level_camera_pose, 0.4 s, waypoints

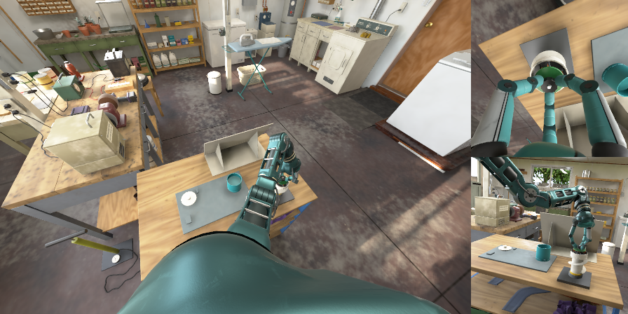R 242 691 420, 0 100 0, -90 0 44, 22, tips 0 -20 152, 17 10 152, -16 9 151. Base. Camera 1713, 0 78 63, 100 0 0
R561673355500600500410500544022t500500500i500500500m500500500 B500500500

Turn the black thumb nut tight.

R560672355500600500411500545029t500496500i503502500m497502500
